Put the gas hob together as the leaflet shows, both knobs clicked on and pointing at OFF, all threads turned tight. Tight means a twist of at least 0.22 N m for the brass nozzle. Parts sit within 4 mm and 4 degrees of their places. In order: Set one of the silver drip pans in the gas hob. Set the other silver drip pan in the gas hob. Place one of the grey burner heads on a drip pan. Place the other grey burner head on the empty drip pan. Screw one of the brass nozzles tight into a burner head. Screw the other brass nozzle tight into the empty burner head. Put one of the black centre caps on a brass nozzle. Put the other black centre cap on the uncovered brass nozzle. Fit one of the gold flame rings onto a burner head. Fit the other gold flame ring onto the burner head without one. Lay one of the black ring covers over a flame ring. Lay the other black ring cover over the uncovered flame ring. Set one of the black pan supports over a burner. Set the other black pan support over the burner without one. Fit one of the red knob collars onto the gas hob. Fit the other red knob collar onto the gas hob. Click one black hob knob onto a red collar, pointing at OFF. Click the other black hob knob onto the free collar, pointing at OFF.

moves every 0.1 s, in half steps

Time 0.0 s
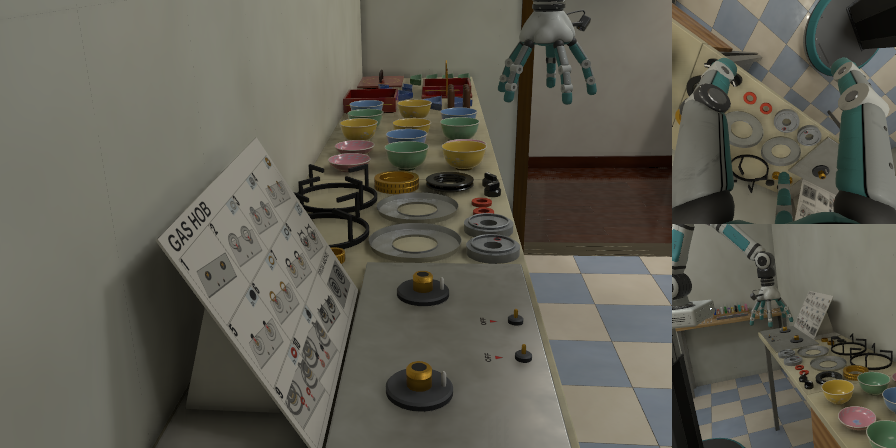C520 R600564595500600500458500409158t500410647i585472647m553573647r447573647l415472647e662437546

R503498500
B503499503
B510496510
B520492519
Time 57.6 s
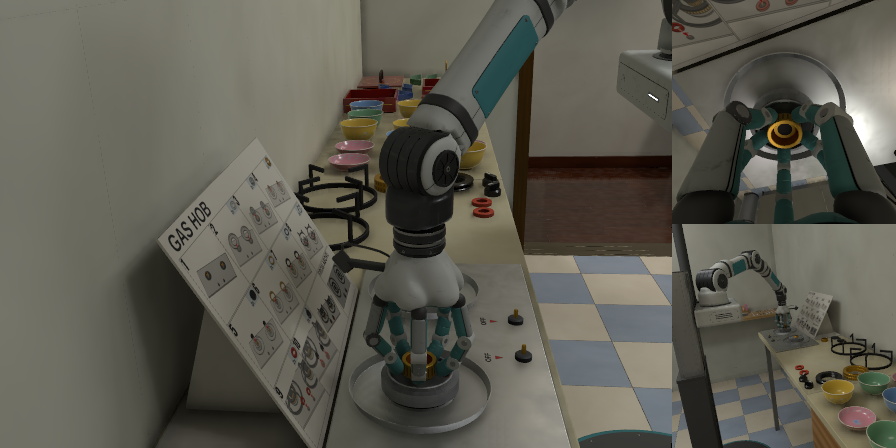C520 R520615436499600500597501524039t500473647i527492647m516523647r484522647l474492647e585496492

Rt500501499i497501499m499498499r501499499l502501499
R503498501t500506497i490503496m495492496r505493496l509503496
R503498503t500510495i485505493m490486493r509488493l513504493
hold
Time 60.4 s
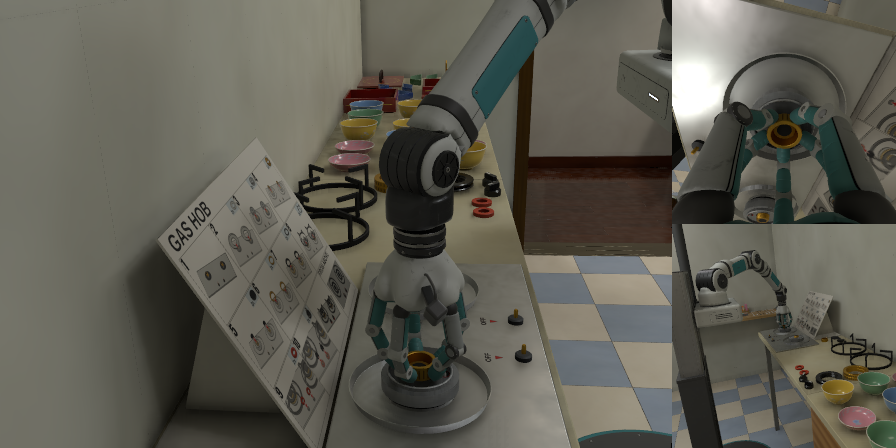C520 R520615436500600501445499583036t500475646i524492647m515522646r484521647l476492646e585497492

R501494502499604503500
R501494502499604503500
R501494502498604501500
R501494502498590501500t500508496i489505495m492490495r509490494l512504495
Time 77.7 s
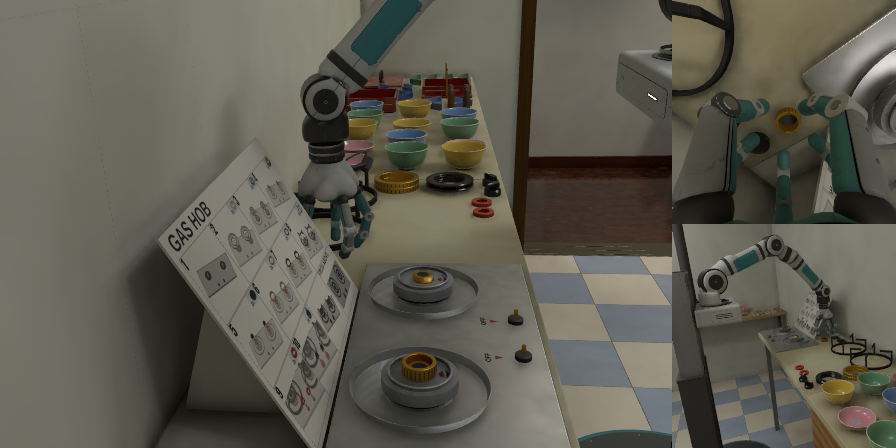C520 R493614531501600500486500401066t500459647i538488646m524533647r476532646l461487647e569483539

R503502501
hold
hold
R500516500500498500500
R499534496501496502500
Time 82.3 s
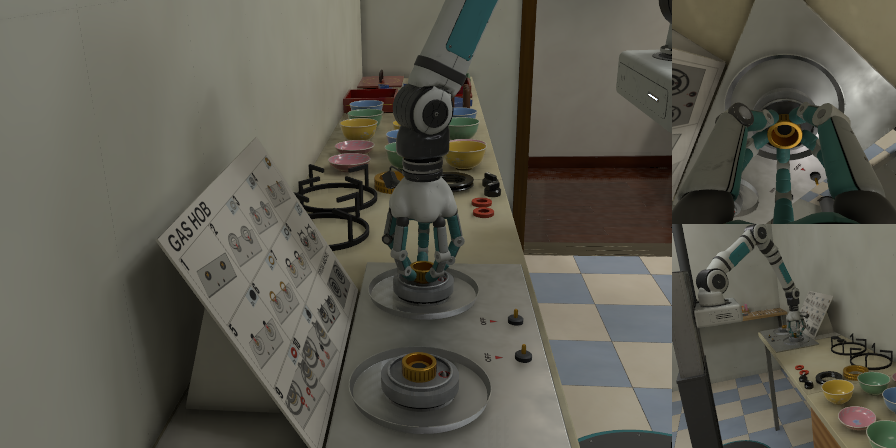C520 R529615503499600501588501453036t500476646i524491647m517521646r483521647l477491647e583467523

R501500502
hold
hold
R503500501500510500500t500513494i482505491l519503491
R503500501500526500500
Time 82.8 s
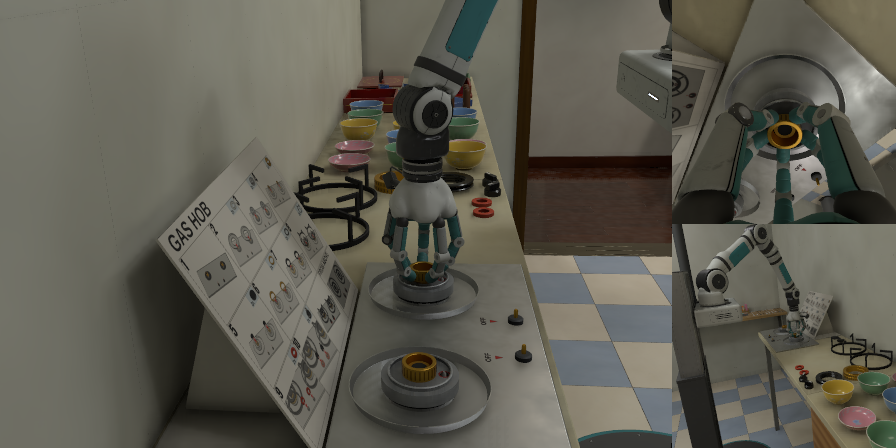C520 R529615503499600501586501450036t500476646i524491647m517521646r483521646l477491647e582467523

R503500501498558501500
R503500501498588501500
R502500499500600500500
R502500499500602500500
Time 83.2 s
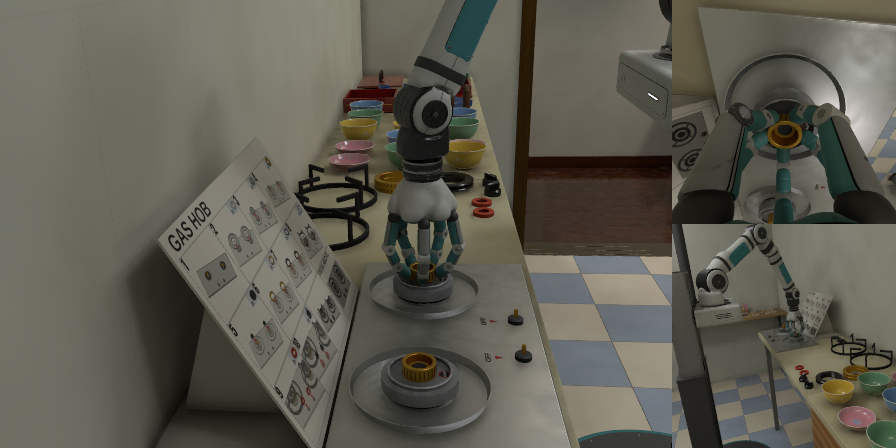C520 R529615503500600500545501411036t500476647i524491647m517521646r484521646l477491647e582467523

R502500499498602501500
R502500499498604501500
R500498500500604500500
R500498500500602500500
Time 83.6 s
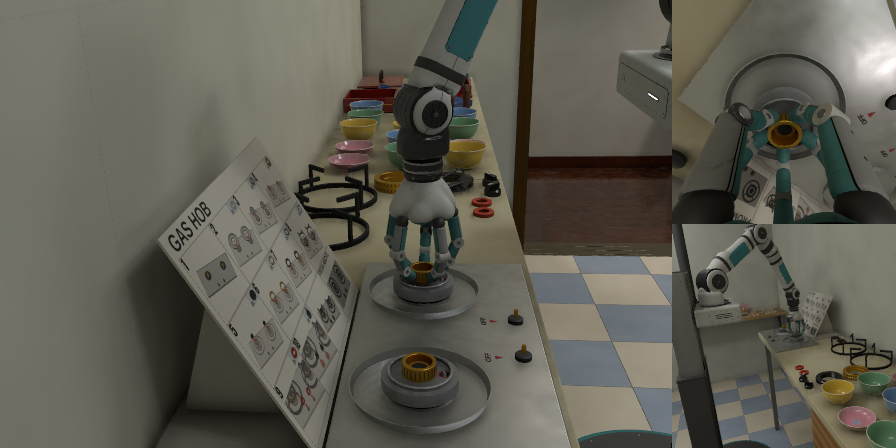C520 R529615503500600500469500405036t500475647i524490647m517521646r484521646l477490647e582467523

R500500500499602503500
R500498500499604503500
R500498500499602503500
R500498500498602501500
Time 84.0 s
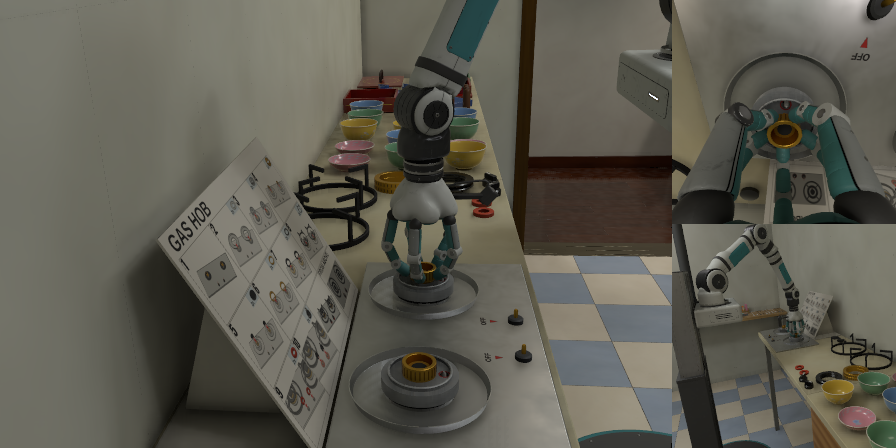C520 R529615503499600501411500454036t500475647i524490647m517521646r484520646l477490647e583467523

R500498500498602501500
R498498501501604502500
R498498501501604502500
R498498501499602503500
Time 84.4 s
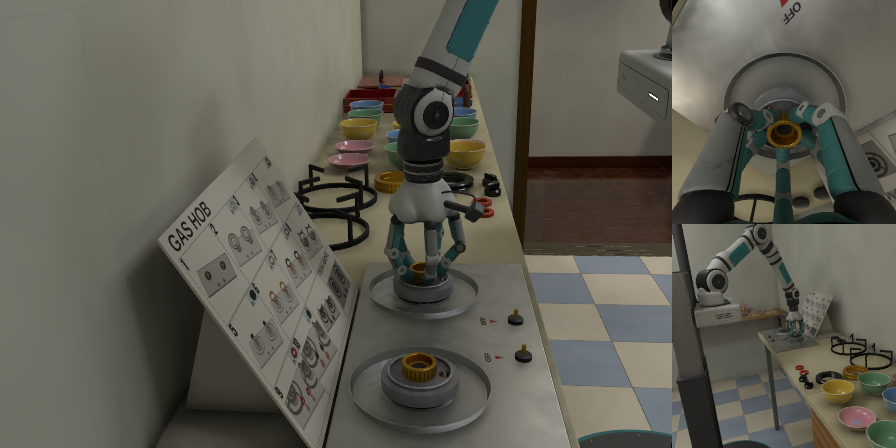C520 R529615503500600501405500530036t500475647i524490647m517520646r483520646l477490647e582467523

R499498503499602503500
R499498503499602503500
R499498503499602503500i482505491r512485491l519503491
R499498503501604502500
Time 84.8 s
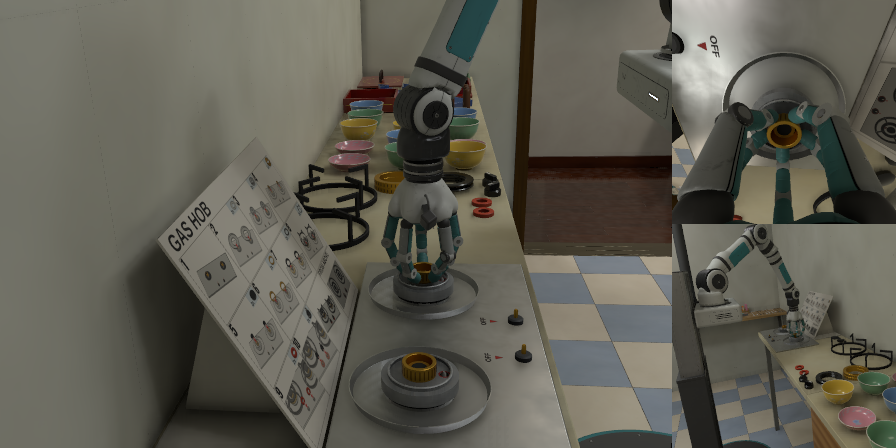C520 R529615503500600500453499588036t500475647i524490647m517520646r483520646l477490647e582467523

R499498503500604500500
R501498502501602502500
R501498502501602502500
R501498502499602503500
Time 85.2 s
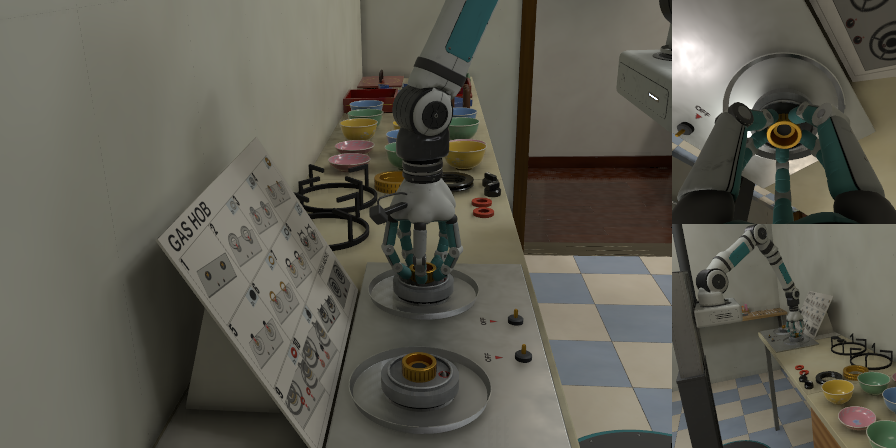C520 R529615503500600501529499596036t500475647i523490647m516521646r483520646l477489647e582467523

R501498502501600502500t500511495i484503493m490487492r511488493l517503492
R501498502500568500500t500505498i493501497m496494497r505495497l507501497
Rt500499500i501500500m500500501r499500500l500500501
Rm500501500l500499500
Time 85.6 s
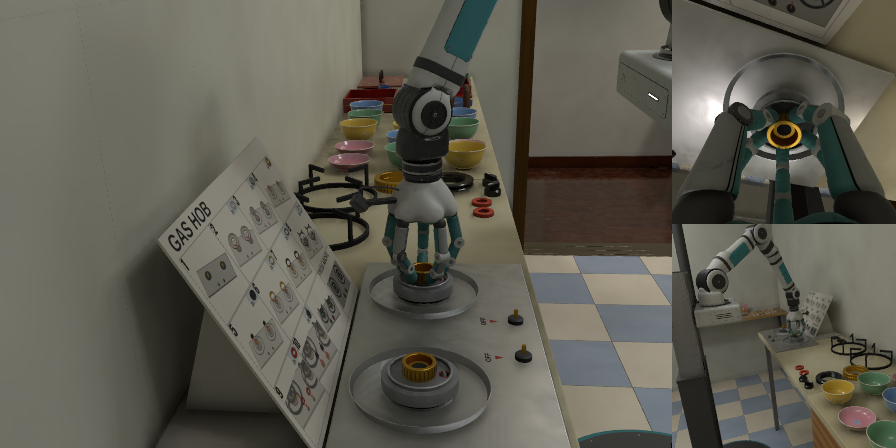C520 R529615503500600500571500570038t500474647i524490647m517521646r482521647l475490648e582467523

R501496502500492500500t500499500i501500500r499500500l500499500
R503496501500460500500t500499500m500500499l500499499
R503496501501420502500t500498499i502499499m501501499r500502499l498499499
R503498503500400500500t500495500i505499500m503504500r499504499l494499499
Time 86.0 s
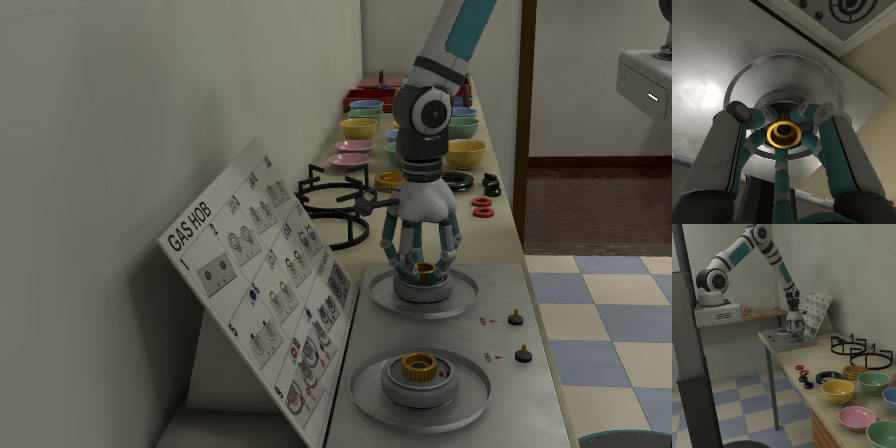C520 R529614503499600500546500589041t500472647i526490647m518523646r480522647l474488648e583467523

R503498503502398499500t500496500m503505500r500505499l494501499
R501498502500398500500i503500500m502503500r500503500l496502499
R503498501500396500500i501501500m500501501l499502500
R503498501500396500500m499499500r501500500
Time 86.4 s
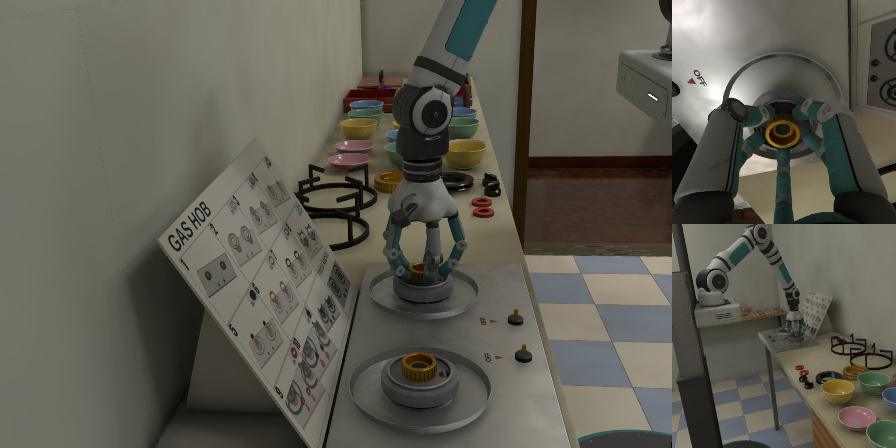C520 R529615503499600501469499595049t500468647i530490647m520527646r480526646l469490646e583467523

R503498501500398500500
R501498502500398500500m499499500
R501498502500396500500
R503498501500396500500
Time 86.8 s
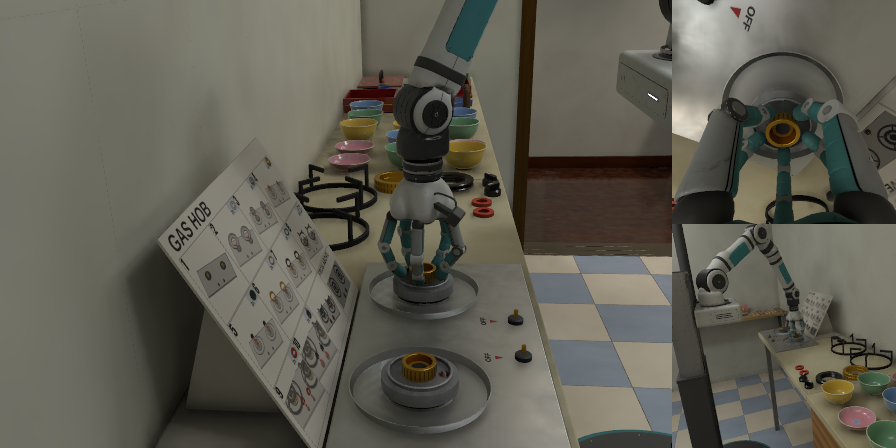C520 R529615503499600500411499545048t500468647i530490647m519526647r481526646l469490647e583467523

R503498503502398499500
R503496501502398499500
R503498501500396500500
R503498501500396500500
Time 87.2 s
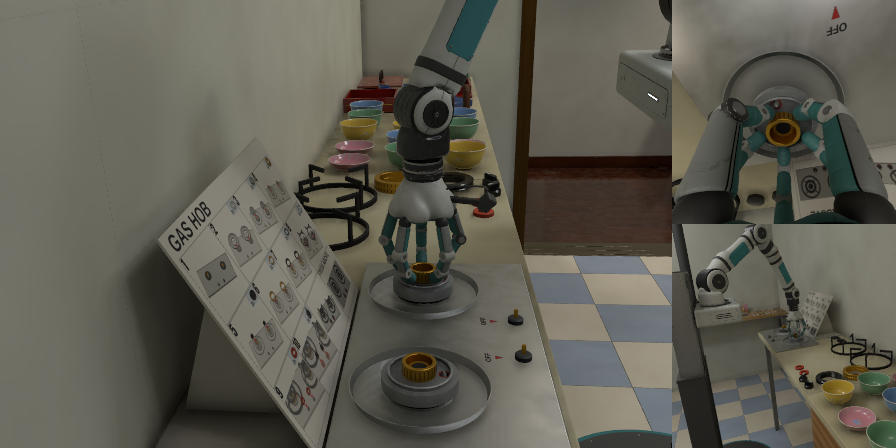C520 R529614503499600501405499468048t500468647i530490647m519526647r481526646l469490647e583467523

R501498502500398500500
R501498502500398500500
R503498503500396500500
R503498501500396500500
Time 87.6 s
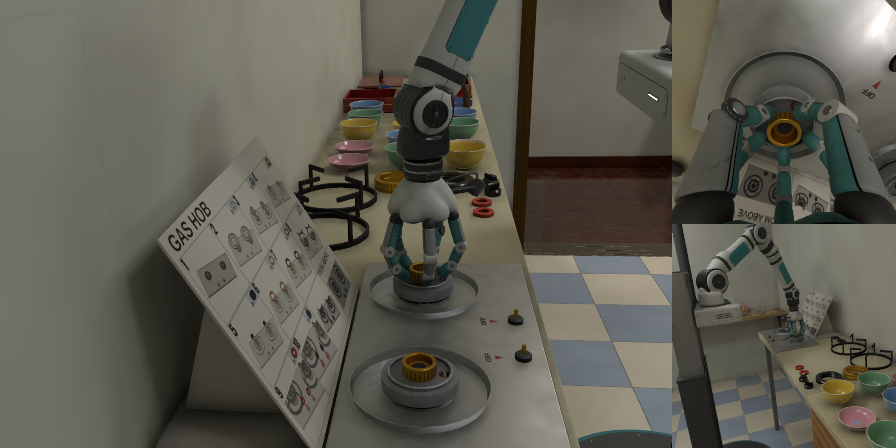C520 R529615503499600500456500410048t500468647i530490647m519526647r481526646l469490647e583467523

R503496501502398499500
R503498501502398499500
R501498502500396500500
R501498502500396500500
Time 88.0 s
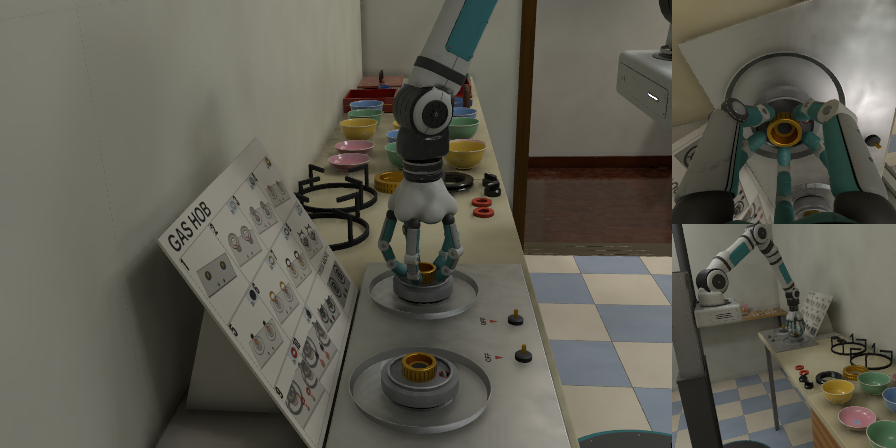C520 R529615503499600500533500406048t500468647i530490647m519526647r481526646l469490647e583467523

R503498501500398500500
R503498501500398500500t500501500i499500500r500501501l501500500
R503498503500396500500t500505500i496501500m497497500r502498501l504501500
R503498503500396500500t500506500i495502500m495494500r504495500l507503500
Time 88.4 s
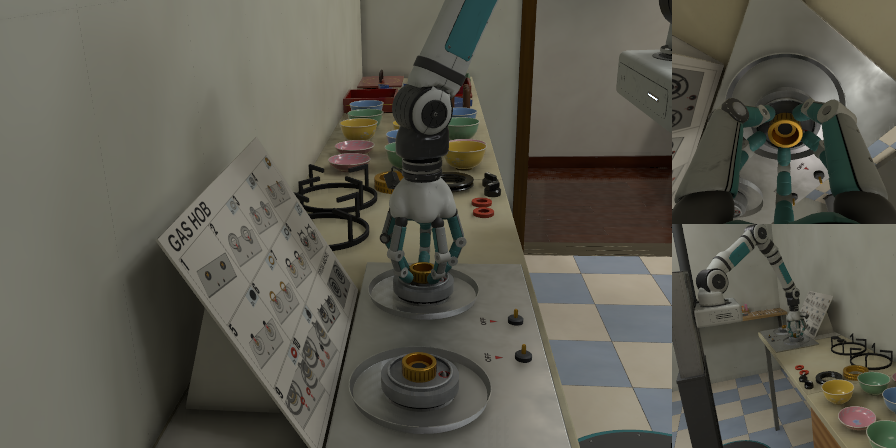C520 R529614503500600500591500458047t500470647i529490647m518525647r481526647l470490647e583467523

R503498501500422500500t500506500i495502500r506492500
R503498501500464500500t500506500i495502500m497495500r503495500l505502500
R503498501500490500500t500503498i496501498m498496498r502497498l504501498
Rt500508496i489503495m494490495r506492495l510503495
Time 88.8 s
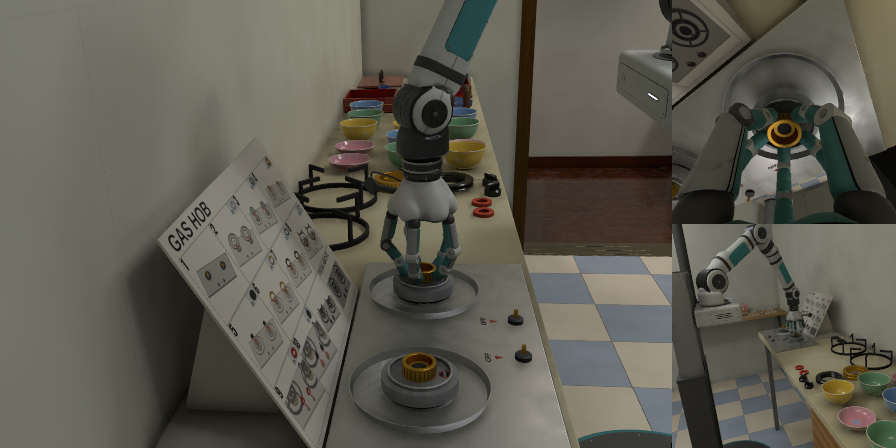C520 R529614503500600500600500493038t500474648i526492648m516523648r484522648l474491648e583467523

Rt500513493i483505491m490484490r510487491l517506491
R501498502500524500500t500514493i481506490m489483489r511485490l518507490
R501496502500566500500m489483490r511486491
R501496502499596503500i482505491
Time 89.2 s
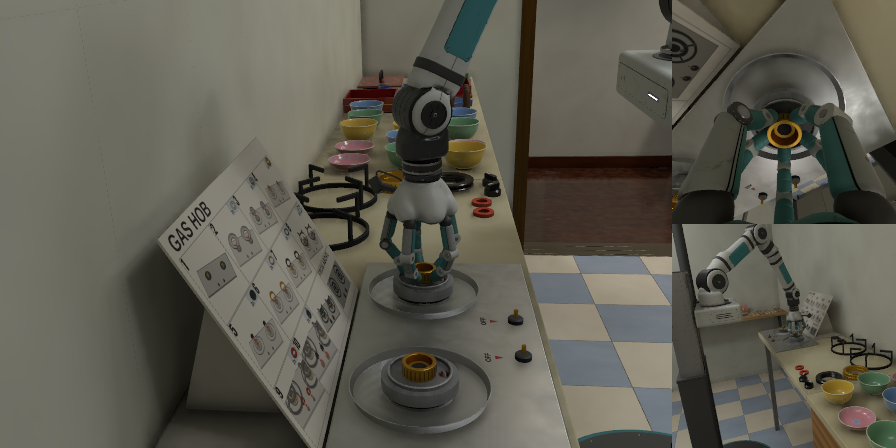C520 R529615503500600500595500470036t500475646i525492646m515522647r485521646l476492646e582467523

R503496501499604503500l517505492
R503496501500604500500
R501496502500604500500
R501496502498604501500
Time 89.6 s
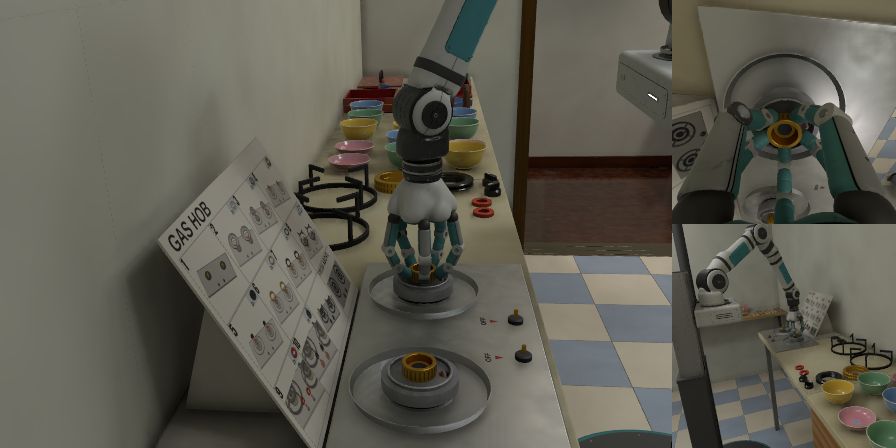C520 R529615503500600501545501411036t500475646i525492646m516521647r485522646l476492646e582467523

R503496501498604501500
R503496501501604502500
R500496500501604502500
R500496500498604501500
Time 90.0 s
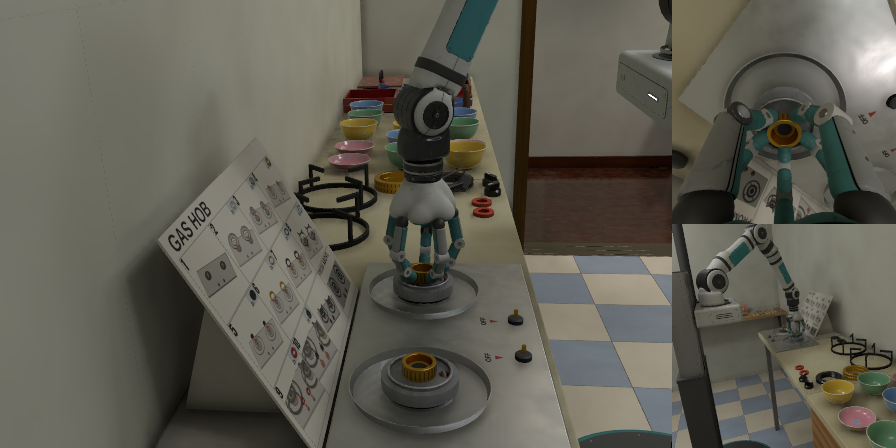C520 R529615503499600501468500405036t500474646i525492646m516521647r485521646l476492646e583467523

R501494502498604501500
R500494500500604500500
R500496500501604502500
R500494500499604503500
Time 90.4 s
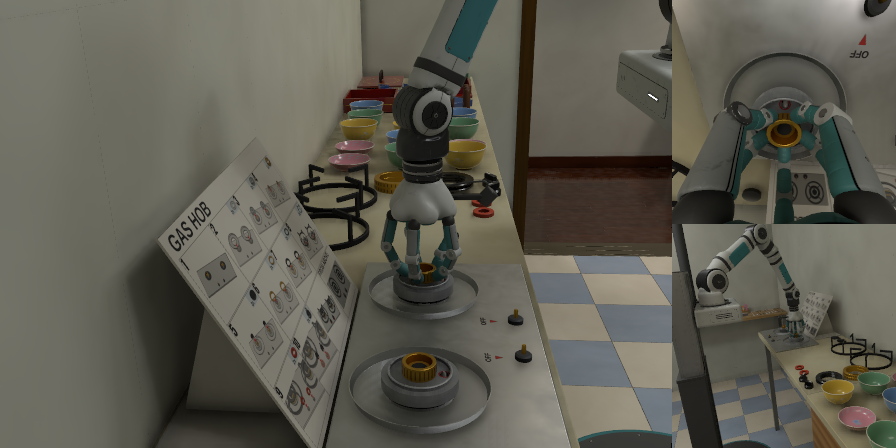C520 R529615503500600501410500457036t500474647i525491646m515521647r485521646l476492646e582467523

R501494502499602503500
R501494502499604503500
R500494500498604501500
R500494500500604500500i482506491r509486493l518504491
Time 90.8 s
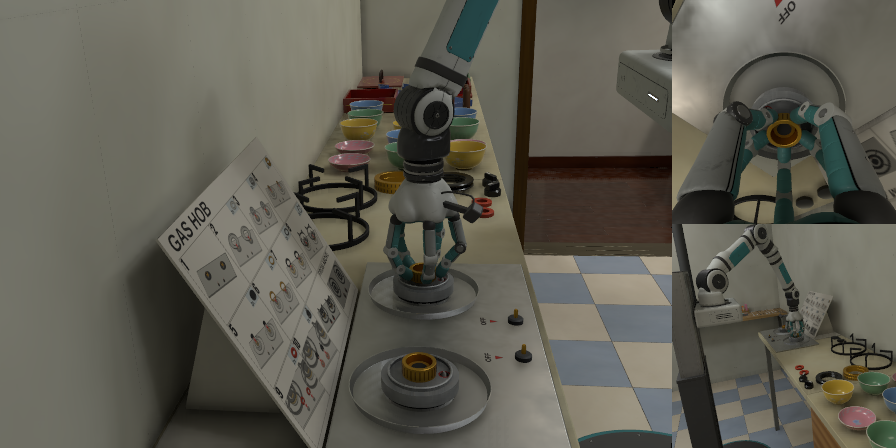C520 R529615503500600500406500534036t500474647i525491646m515521647r485521646l476492647e582467523

R501494502501604502500
R501494502501604502500
R501494502498604501500
R501494502499604503500
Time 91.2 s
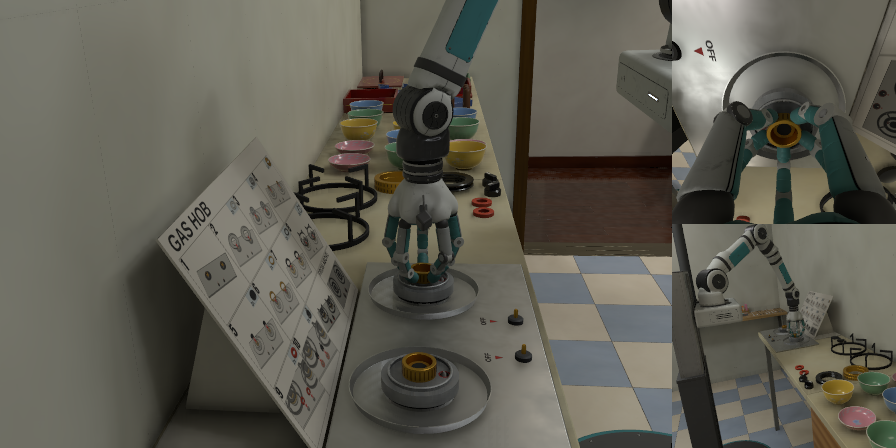C520 R529615503500600500459500591036t500474647i525492646m515521647r484521646l476491647e582467523

R501494502501604502500r511487492l518505491
R501494502500604500500
R501494502498604501500
R501494502501604502500
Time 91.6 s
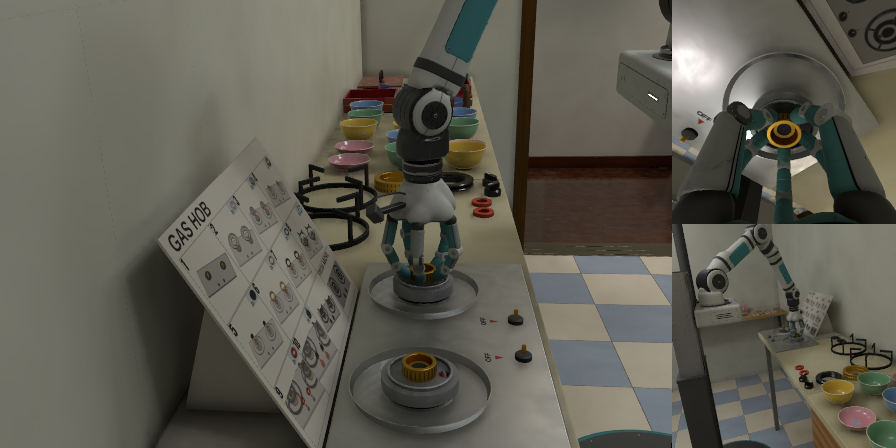C520 R529615503500600500536500593036t500474646i525492646m515521647r485521646l476491647e582467523

R501494502501590502500t500509496i488504494m493489494r507491495l512504494
R501494502500550500500t500502499i497501499m498497499r502498499l503501499
Rt500499500i501500500m500501500r499500500l500499500
R501494502500498500500l500499500
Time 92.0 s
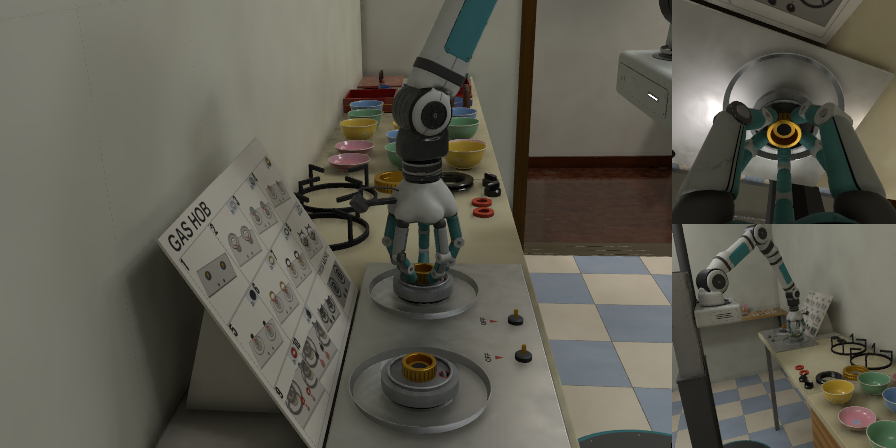C520 R529615503500600501571500570039t500473647i526492647m516523647r484523647l474492647e582467523

R501496502501482502500t500499500i501500500m500500499r500500499l500499500
R503498501500444500500m501500499r500500499l500499499
R503498503500410500500t500496500i504499500m503502499r499502499l497499499
R503498503500398500500r499503500
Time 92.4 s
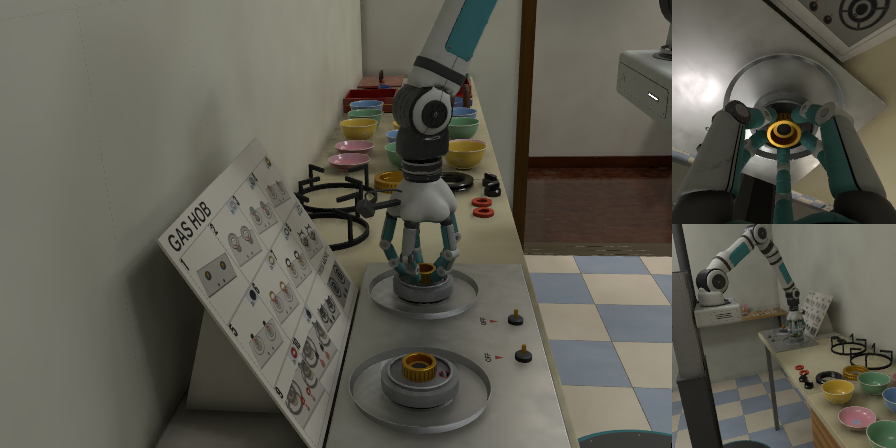C520 R529614503499600501539500592042t500472647i527491647m517524646r482524647l473490647e583467523

R503498503500396500500i503499500m502502500l497500500
R503498501500396500500r500501500
R503498501500398500500
R503498501500398500500
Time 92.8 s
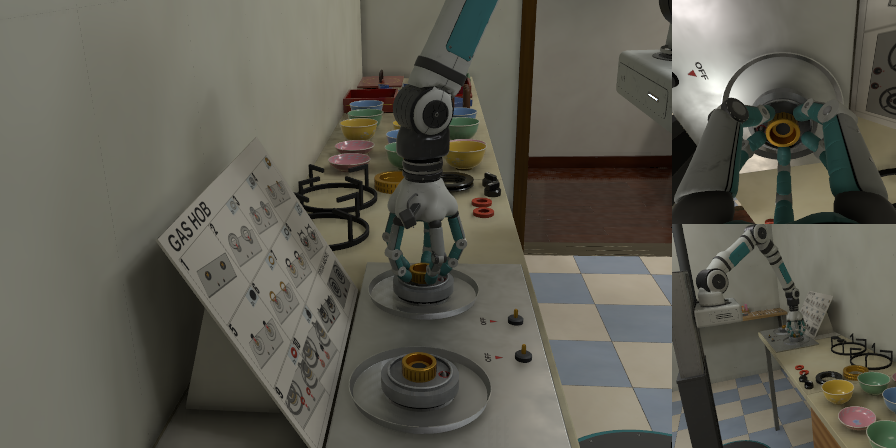C520 R529614503499600500462499592047t500469647i530491647m518526646r482526647l470490647e583467523

R503498501502396499500
R503498501502396499500
R503498501500398500500
R501498504499398498500
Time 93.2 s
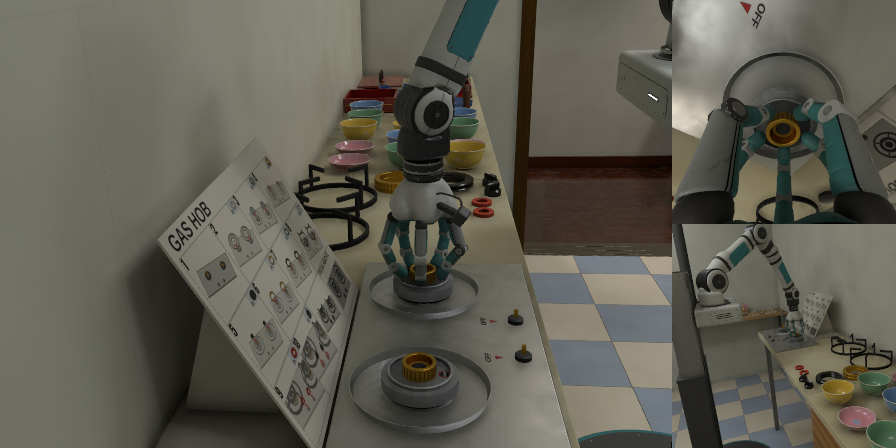C520 R529615503499600501407499538047t500469647i530491647m518526646r482525646l470490647e583467523

R501496504500396500500
R503498501500396500500
R503498501500398500500
R501498502500398500500
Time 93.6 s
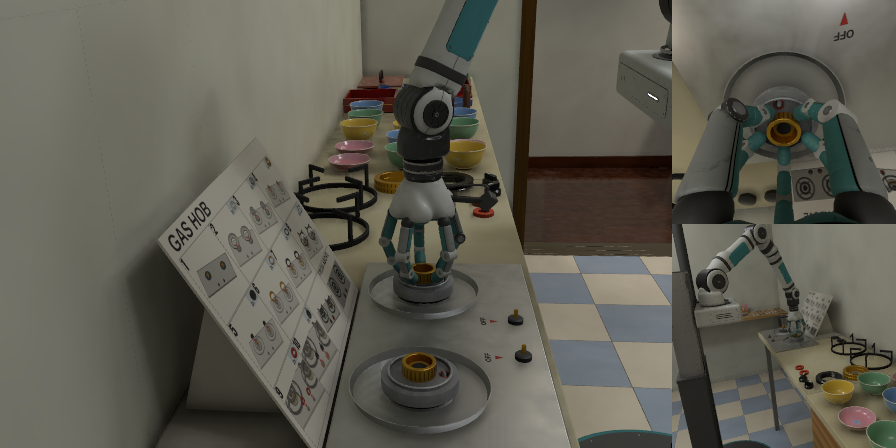C520 R529615503499600500408499460047t500469647i530491647m518526646r482525646l470490647e583467523

R501498502502396499500
R503498501502396499500
R503498501500398500500
R503498501500398500500
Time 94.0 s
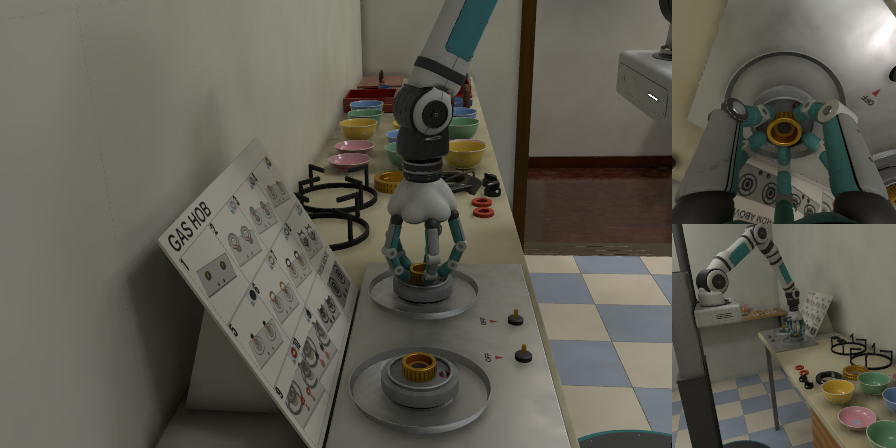C520 R529615503499600500464500407047t500469647i530491647m518526646r482525646l470490647e583467523

R503496501500396500500
R503496501500396500500
R503498501500398500500
R503498501500398500500
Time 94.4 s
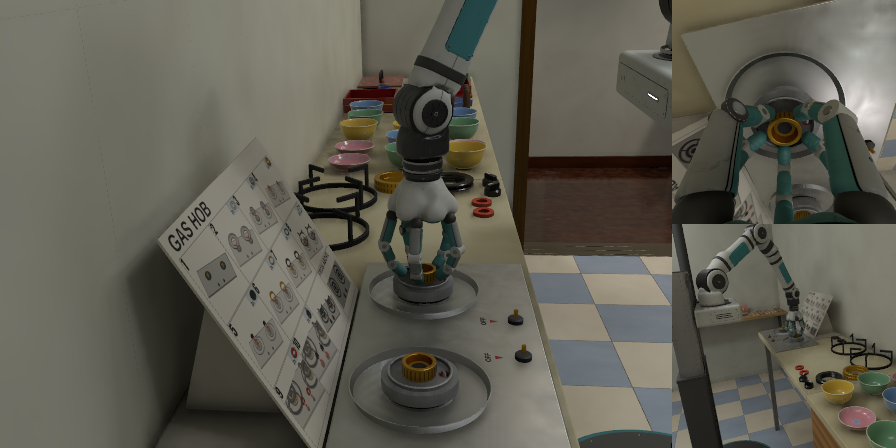C520 R529614503499600500541500409047t500469647i530491647m518526646r482525646l470490647e583467523

R503498501500396500500
R501498504500396500500t500502500i498500500m500499500r501499500l502501500
R501498504500398500500t500505500i495501500m497496500r503496500l505502500
R503498501500402500500t500505500m495494500r505493500l508503500
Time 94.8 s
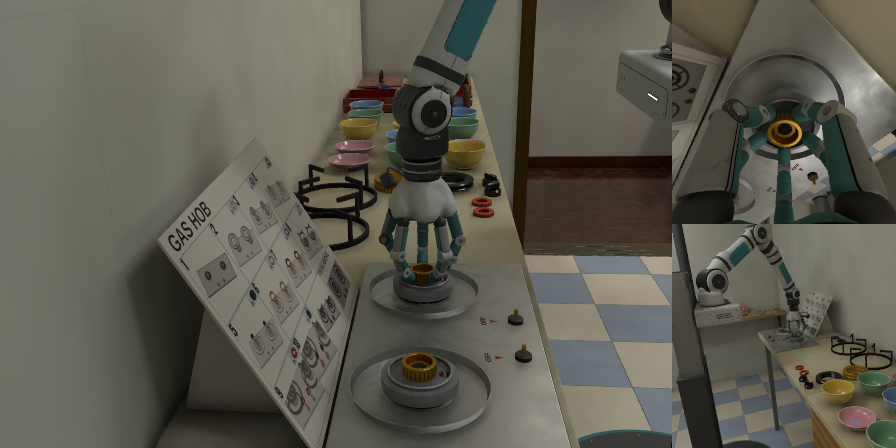C520 R529614503500600500594500465044t500471647i528491647m518525646r482524647l472491647e582467523

R503498501500436500500t500505500i495502500m494492500r503496500l505502500
Rt500505500i495502500m501501500r500501500l502501500
Rt500505498i493502497m497495497r504495497l506503497
R503498501500500500500t500509495i487504493m493488493r509488493l513505493
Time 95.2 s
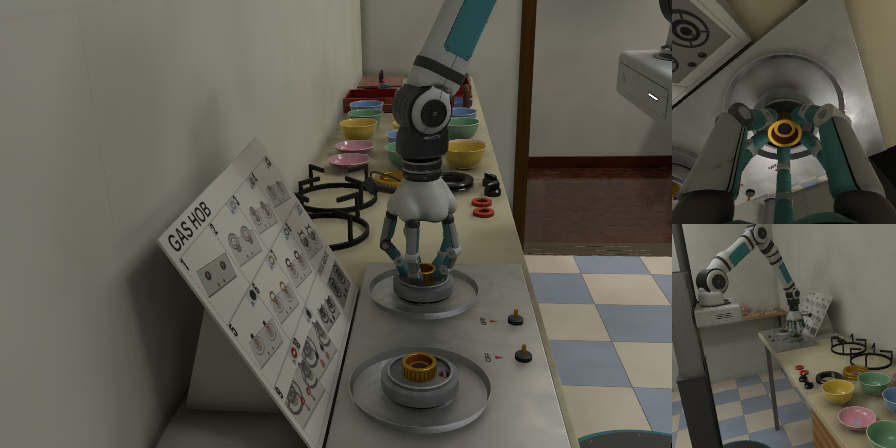C520 R529614503500600500600500492039t500474647i525492648m516524647r483523647l475492647e582467523

R503498501500504500500i487503493m491487493r510487493l514505493
R503498501501540502500m492488494
R503496501501580502500t500508496i487504494
R503496501498600501500t500509496i486505493m490488493r509487493l514504493
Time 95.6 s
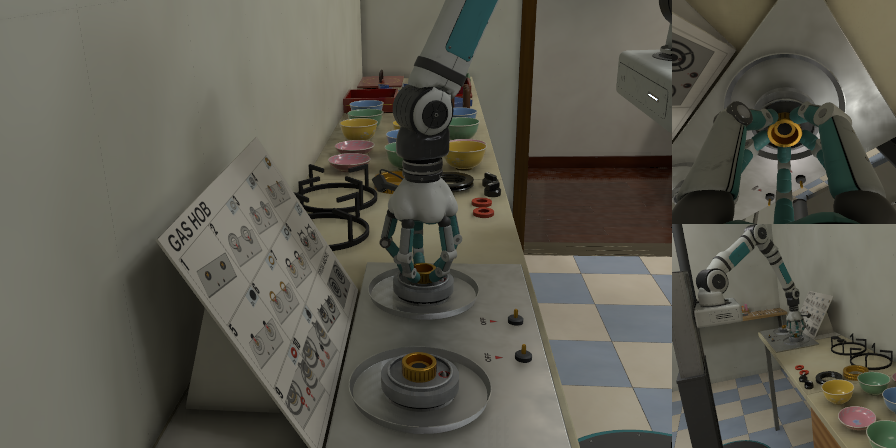C520 R529615503500600500593501463037t500474646i525491647m517521646r485522646l476492646e583467523

R501496502498604501500t500511495i484507492m488487492r510486492l516505492
R501496502500604500500t500512494i483507491m487486491r511485491l517506491
R503496501500604500500
R503496501501604502500
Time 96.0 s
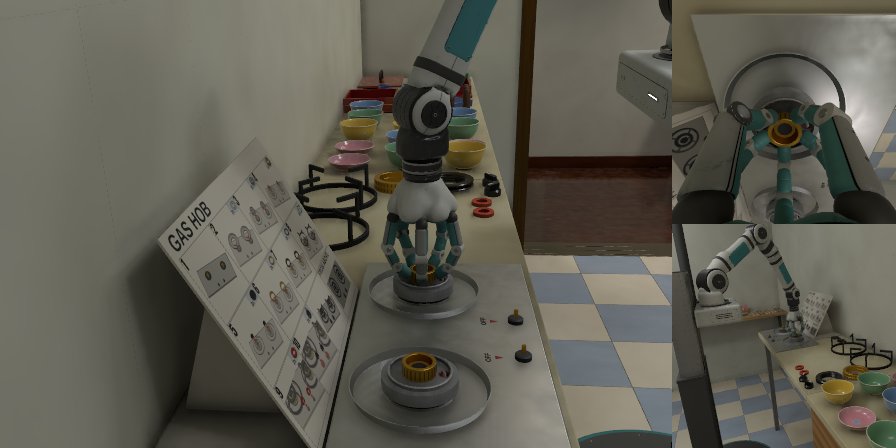C520 R529615503500600500538500408037t500475646i525491646m516521646r485521646l476492646e582467523

R503496501501604502500
R502496499498604501500
R500496500498604501500
R500496500500604500500
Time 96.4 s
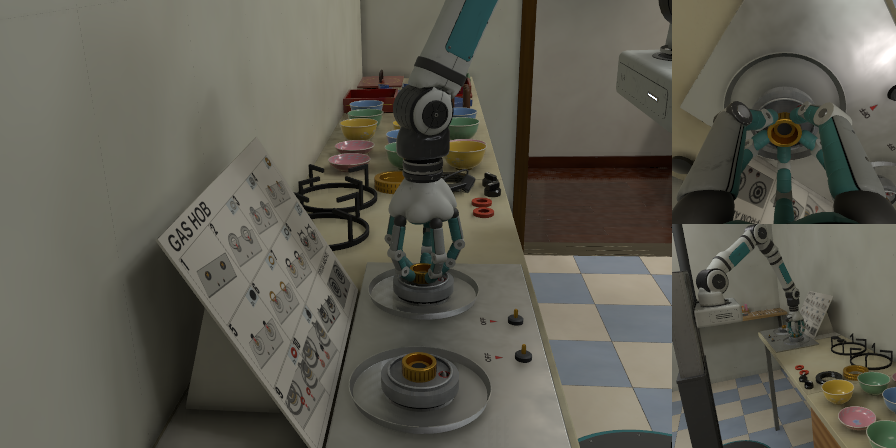C520 R529615503500600500460500408036t500475646i525491646m516521646r485521646l476492646e583467523

R500496500500604500500
R500496500499604503500
R500496500499604503500i483508491m487487491l517506491
R500496500500604500500
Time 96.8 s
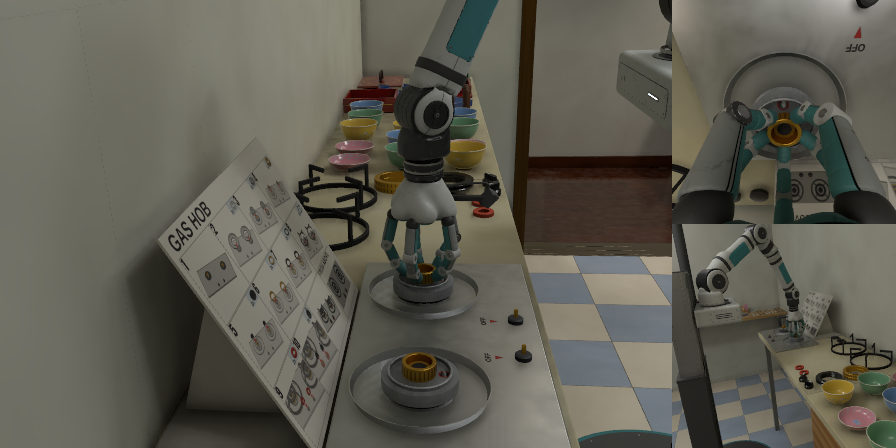C520 R529615503499600500407499464036t500475646i525491646m516521646r484521646l476492646e583467523

R500496500500604500500
R500496500499604503500
R500494500499604503500
R498494501498604501500
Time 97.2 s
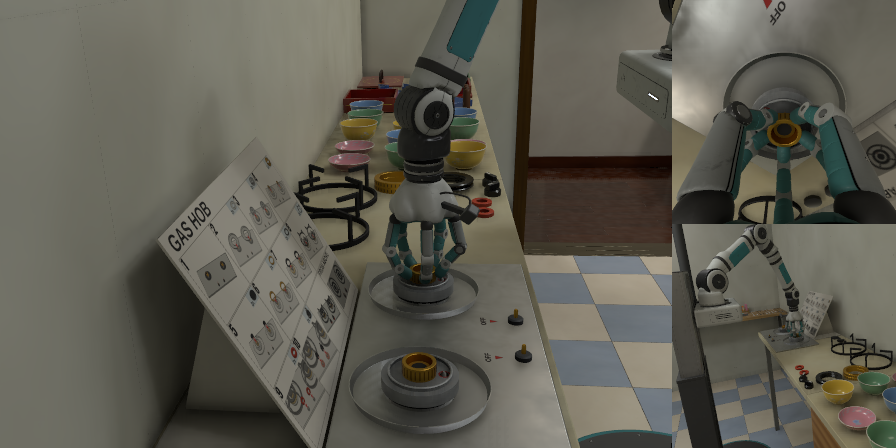C520 R529615503499600501409499542036t500475646i525492646m515521646r484521646l476492646e583467523

R499496503500604500500
R499494503501604502500
R501494502501604502500
R501494502499604503500
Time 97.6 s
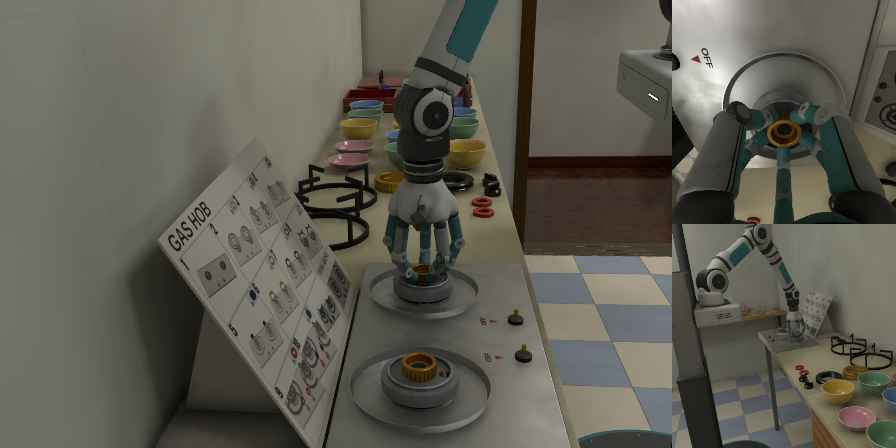C520 R529615503500600501466499594036t500475646i525492646m515522646r484521646l476491646e582467523

R499494503499602503500
R499494503500602500500
R501494502500604500500
R501494502499604503500t500511495i484506492m488488492r511486492
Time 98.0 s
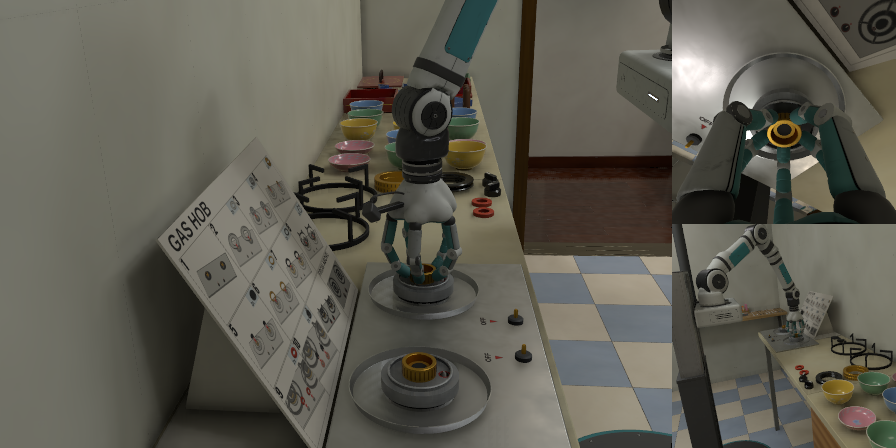C520 R529615503500600501543499590036t500475646i524492646m515522646r484521646l476492646e582467523

R501494502499576503500t500505498i492503497m494494497r505493497l508503497
R501494502500534500500t500499500i500499500m500499500r500499500l500499500
R501494502500506500500m501500500r500501500
R501496502500494500500t500499500i501500500l500500499
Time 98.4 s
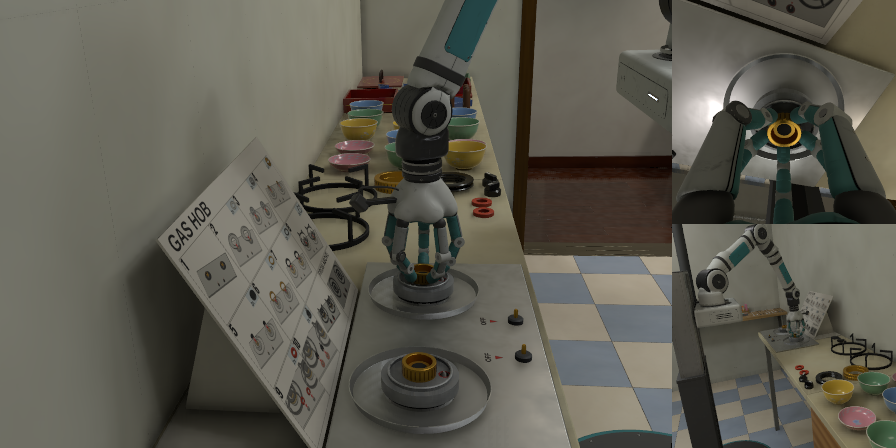C520 R529615503500600500571500570040t500473646i525491647m516523647r483523647l474491647e582467523

R503496501500468500500m500500499r500500499l500500499
R503498503500428500500t500498499i502500499m501501499r500500499l499500499
R503498503500404500500t500497499i503499499m502503499r499502499l497500499
R503498503500398500500t500497500i503499500l497500500
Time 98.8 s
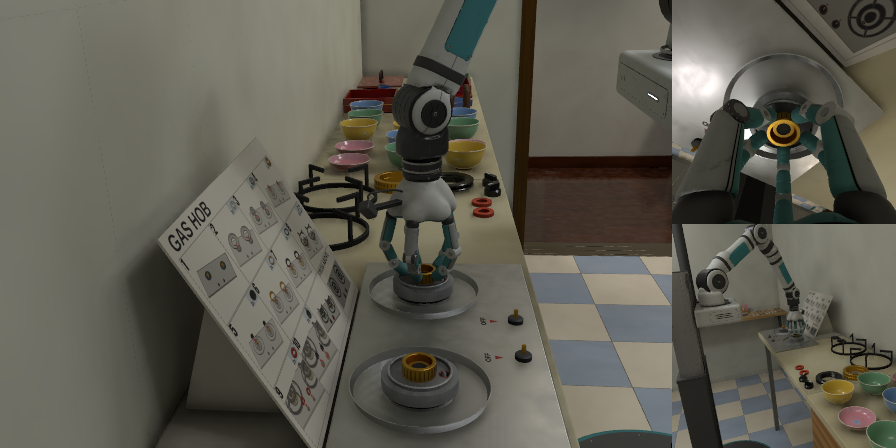C520 R529614503500600500532500595043t500472646i527491646m517524646r482524647l472490646e583467523

R503498501500396500500m501501500
R503498501500396500500
R503498501500396500500
R503498501500396500500t500499500i501500500
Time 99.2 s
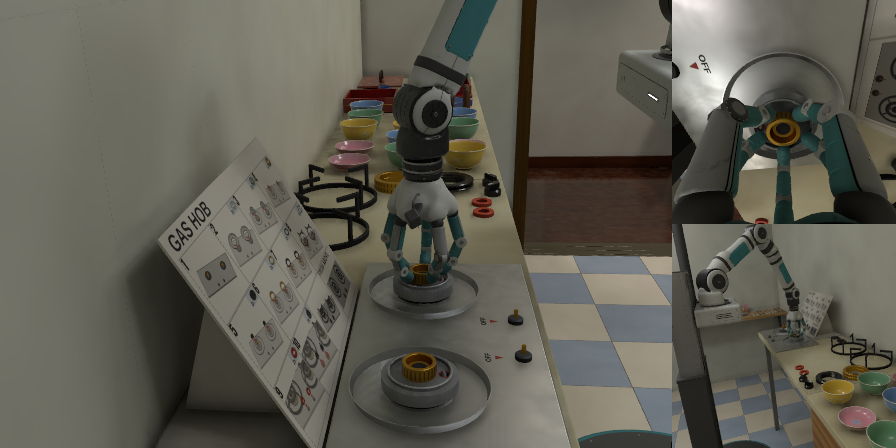C520 R529614503500600500454499589046t500470646i529491646m518525646r481525646l471490646e583467523

R503498501500398500500
R503498501500398500500
R501498502500396500500
R501498504500396500500
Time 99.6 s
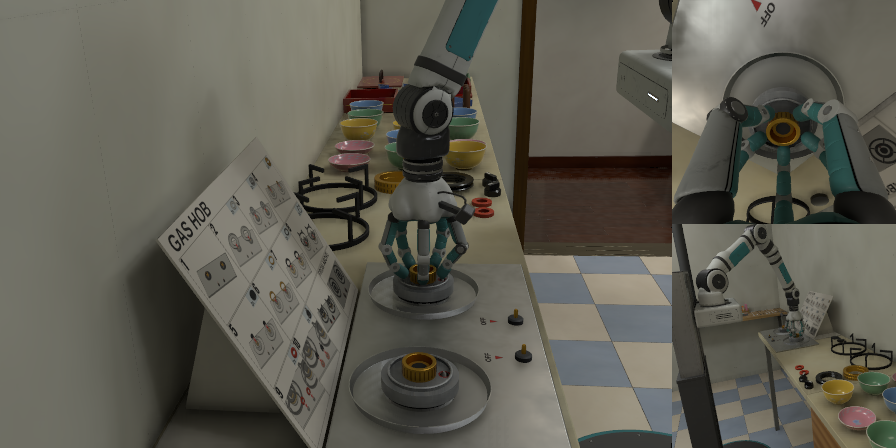C520 R529614503499600500405499530047t500469646i530491646m518525646r481525646l471490646e583467523

R503498503500398500500
R503498501500398500500
R503498501500396500500
R503498501502396499500
